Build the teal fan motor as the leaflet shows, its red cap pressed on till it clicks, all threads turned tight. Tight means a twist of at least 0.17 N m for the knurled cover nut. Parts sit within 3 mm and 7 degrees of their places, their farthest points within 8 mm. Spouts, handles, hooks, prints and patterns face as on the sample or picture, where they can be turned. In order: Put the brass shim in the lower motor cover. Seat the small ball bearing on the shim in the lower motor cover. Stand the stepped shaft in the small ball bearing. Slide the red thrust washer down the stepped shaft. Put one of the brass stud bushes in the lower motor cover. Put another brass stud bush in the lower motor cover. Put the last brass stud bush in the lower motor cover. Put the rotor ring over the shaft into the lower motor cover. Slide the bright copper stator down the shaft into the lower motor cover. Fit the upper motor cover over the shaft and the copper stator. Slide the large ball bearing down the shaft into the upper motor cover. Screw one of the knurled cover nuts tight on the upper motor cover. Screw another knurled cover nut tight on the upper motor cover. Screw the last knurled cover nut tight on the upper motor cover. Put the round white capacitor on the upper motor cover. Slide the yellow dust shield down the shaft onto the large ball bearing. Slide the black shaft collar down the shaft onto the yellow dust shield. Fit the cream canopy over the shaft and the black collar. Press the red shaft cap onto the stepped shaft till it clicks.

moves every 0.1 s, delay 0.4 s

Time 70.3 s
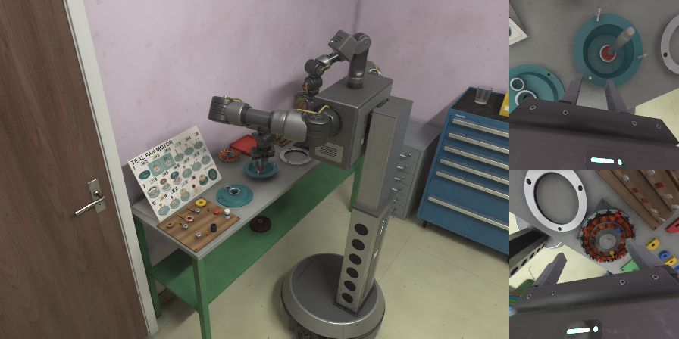C534 R576740734500600500481500598110e627645755 L503760648488592538595500530035e466661594

L463506461493496498500e493504456
L463506462493496497500
L463506463493496497500e498503462
L464505463493495497500e500507463
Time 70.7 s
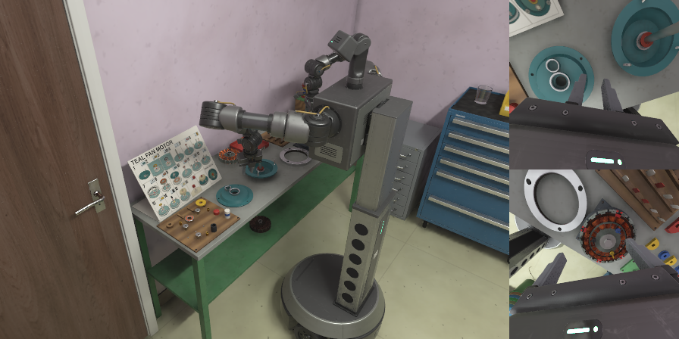C534 R576740734500600500481500598110e627646755 L488761632490596528593500536029e460659575

L464505463493496497500
L464506463493496497500
R500499500 L464505463493496497500
Re500499500 L465506464493496497500e503506481
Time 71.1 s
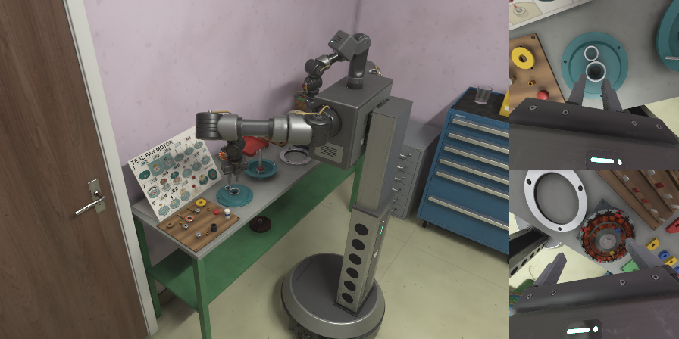C534 R576740734500600500481500598110e627645755 L472763615492598517591500542029e459661556

L469510468494496497500
L477515475496497498500
L486516485497498499500
L495515494
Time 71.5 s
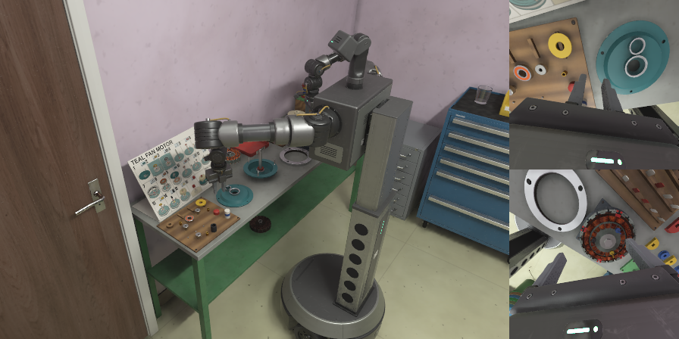C534 R576740734500600500481500598110e627646755 L457766599497600507588500547029e460662544

L499509500
hold
hold
hold
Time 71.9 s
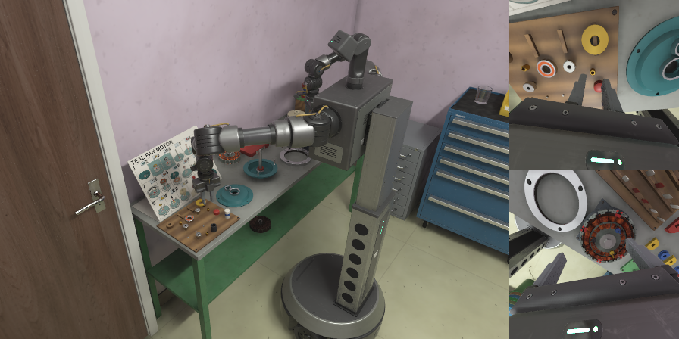C534 R576740734500600500481500598110e627645755 L447771588500600500586500551029e460666541

hold
L500507500
L500515500
L500519499
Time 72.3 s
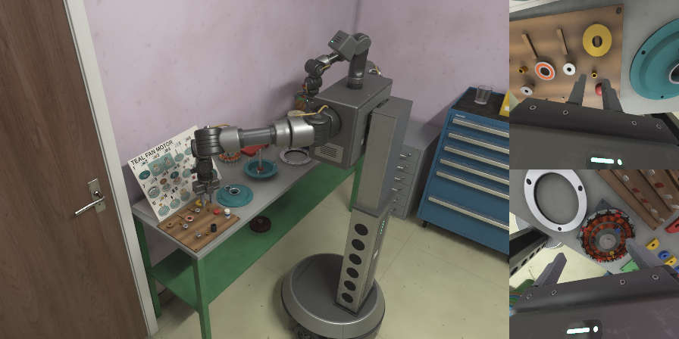C534 R576740734500600500481500598110e627645755 L446774588500600500586500551029e460667542

L500517499
L500510500
hold
hold
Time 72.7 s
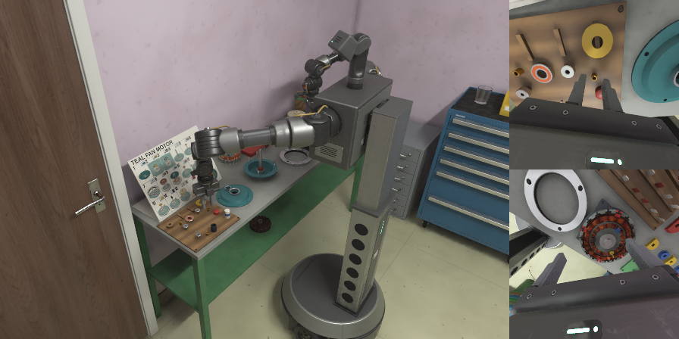C534 R576740734500600500481500598110e627645755 L446778588500600500586500551029e460669542

L501499500501500500480
hold
L500500500
hold
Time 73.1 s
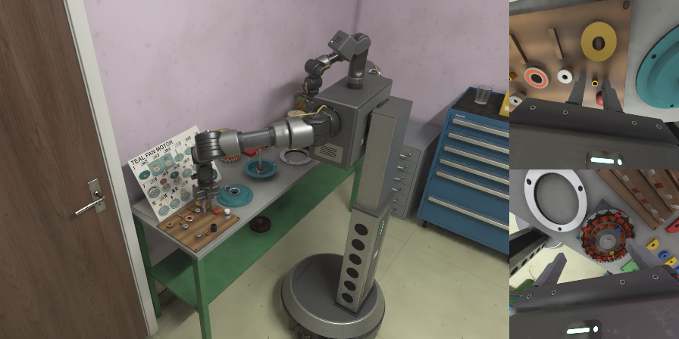C534 R576740734500600500481500598110e627645755 L446781588500600500586500551029e460672544

L500500500500500500497
hold
hold
L500493500
L502485502
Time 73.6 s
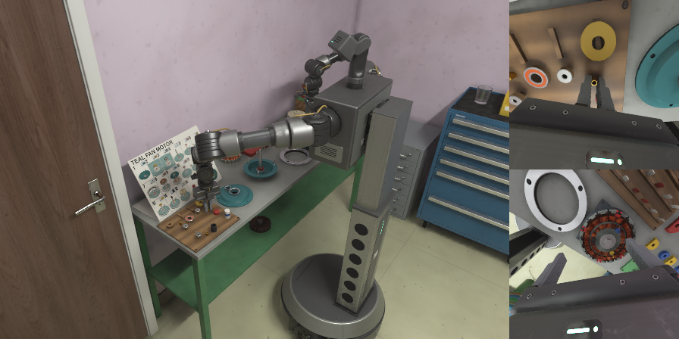C534 R576740734500600500481500598110e627645755 L446781588500600500586500551011e460672543

L507479508
L514478515499501500500
L523481526499503500500
L531487534500503500500
L533491538500503500500e497496533
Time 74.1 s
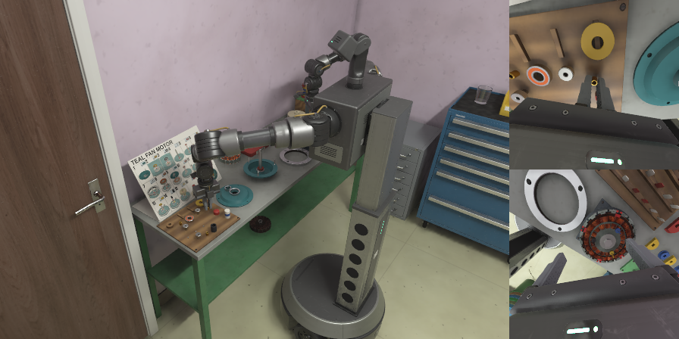C534 R576740734500600500481500598110e627645755 L446778589500600501586500551011e460670542

L534491538500503500500e499495537
L534491538500503500500e500495538
L534491538500503500500e502497540
L535493537500504500500
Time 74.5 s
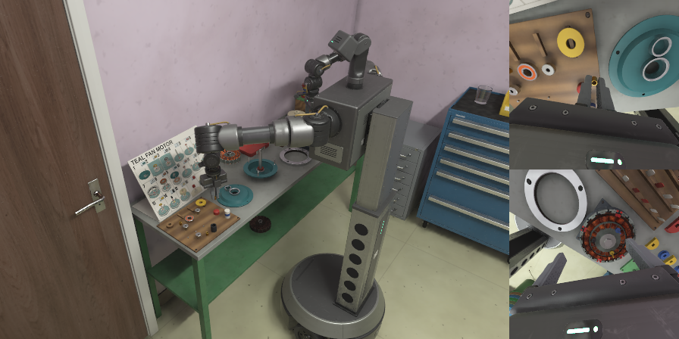C534 R576740734500600500481500598110e627645755 L456771599500600500587500549011e459667548

L534490539500504500500
L535491538500503499500
L534491538500503499500
L534491538500503500500
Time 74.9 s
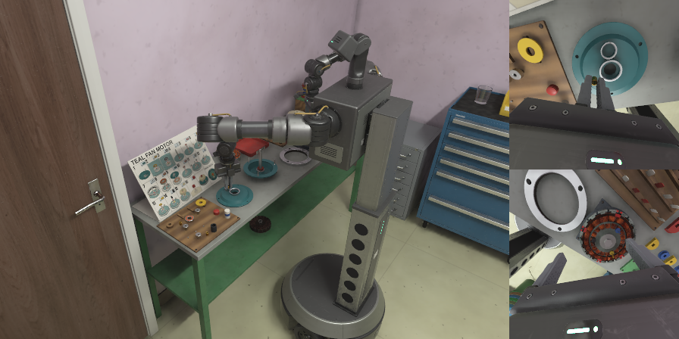C534 R576740734500600500481500598110e627646755 L470767615499600500590501545011e459666565

L534491538500503500500e516495547
L534491538500503500500e519495545
L535491538500504500500e521496544
L534491538500504500500e524496542
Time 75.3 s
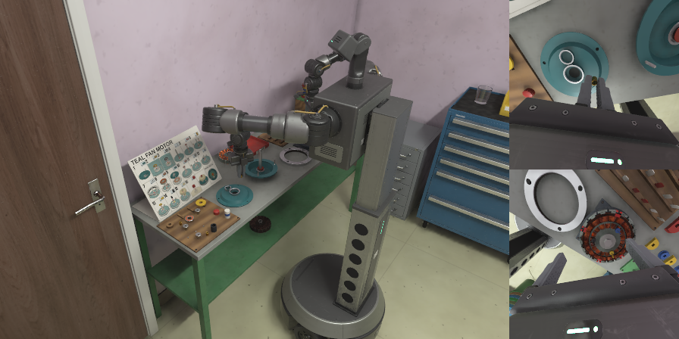C534 R576740734500600500481500598110e627645755 L485763632500600500592500540011e462665583

L534491537500503500500e527496540
L533491537501503500500e528496537
L534492538501503500500e531489538
L533495537500503500500e535487538
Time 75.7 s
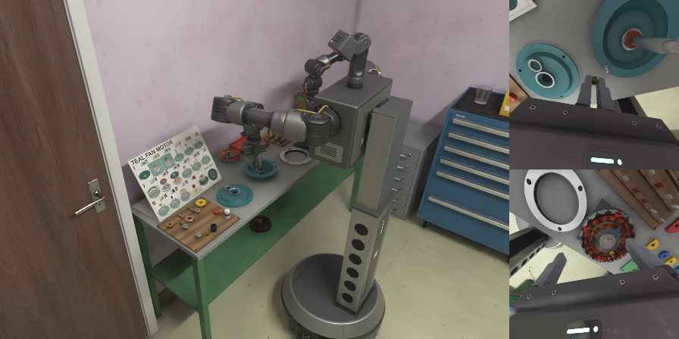C534 R576740734500600500481500598110e627645755 L500759648500600500594500535011e470663603

L532500534500504500500e536497534
Re500501500 L524511527e527509525
L516522518
L507523509e510523508
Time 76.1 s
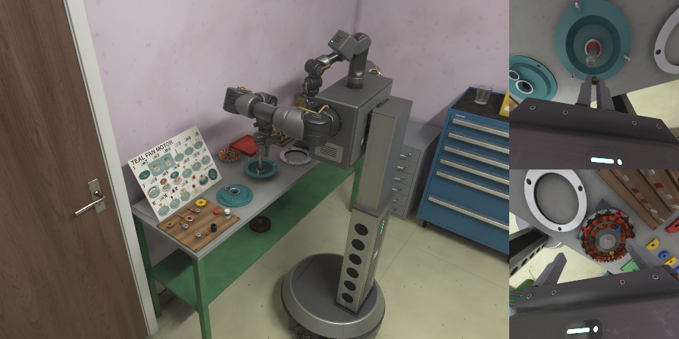C534 R576740734500600500481500598110e627645755 L516755667500600500595500530011e487659624

L502519502
L500510500
hold
hold
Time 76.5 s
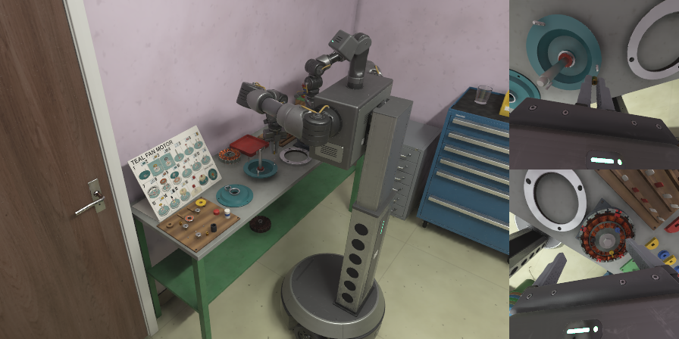C534 R576740734500600500481500598110e627645755 L525760677500600500596501528011e495663632

hold
L499504499
L499510499
L499513499
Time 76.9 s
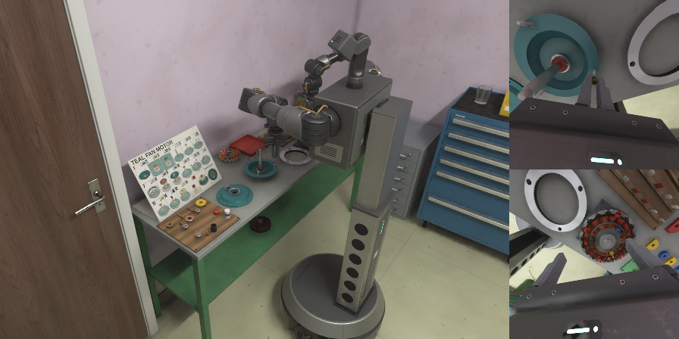C534 R576740734500600500481500598110e627645755 L525765678500600500596500528011e496668632

L500513500
L500514500
L500515499
L500513499
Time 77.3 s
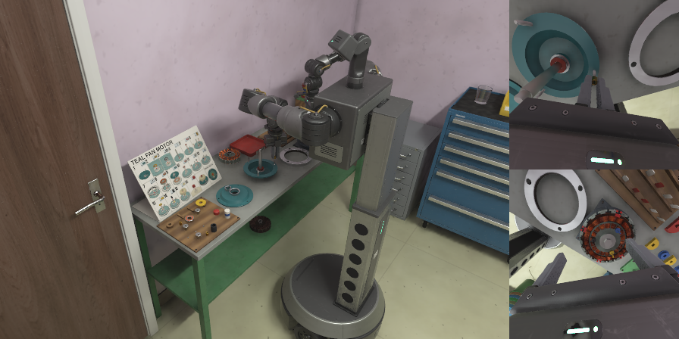C534 R576740734500600500481500598110e627646755 L525767677500600500596500528011e496669632

L500510500
L500506500
hold
hold
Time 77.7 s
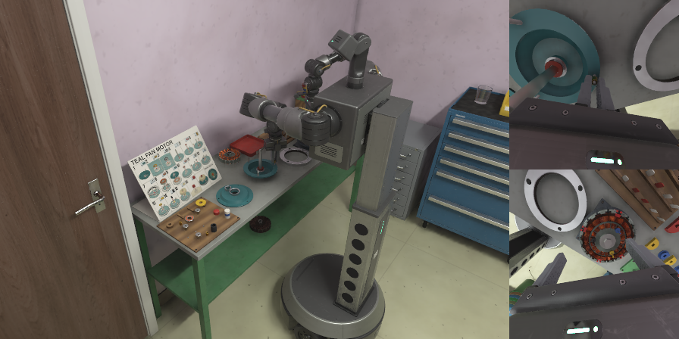C534 R576740734500600500481500598110e627646755 L525773677500600500596500528011e497674632

L500500500
hold
hold
hold
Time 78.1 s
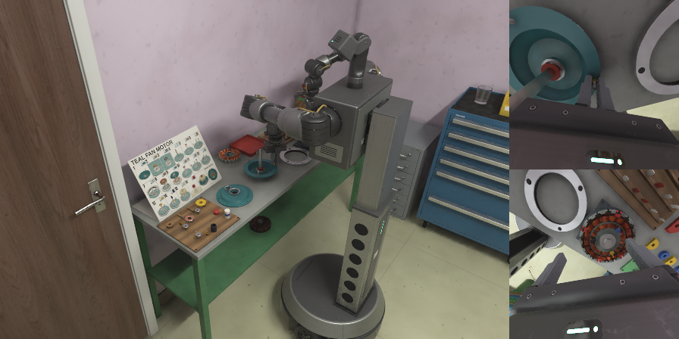C534 R576740734500600500481500598110e627646755 L525776677500600500596500528011e498676633

L500500500500500500512
hold
hold
hold
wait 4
